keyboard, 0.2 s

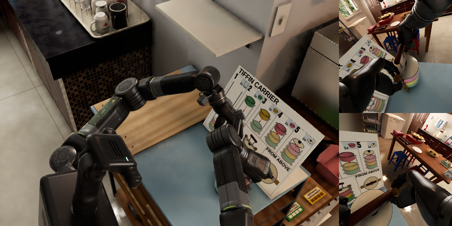R 275 890 595, 11 96 26, 92 0 -39, 22, tips 15 29 124, 24 64 125, 6 67 126, -10 43 56, -22 42 51. L 197 891 715, -11 96 -27, -92 0 39, 23, tips 17 -27 125, 24 -65 126, 5 -65 125, -10 -43 56, -22 -41 51. Base. Camera 1088, 1 73 69, 100 -1 0

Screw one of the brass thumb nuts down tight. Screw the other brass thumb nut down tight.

R> a1 r1 q21 z7 thumb 0 -5 0 index 0 6 1 middle 0 4 0 ring 0 -1 2 little 0 -1 1 L> a2 s1 q21 z7 thumb -1 3 0 index 1 -6 0 middle 0 -5 0 ring 0 1 2 little 0 1 2
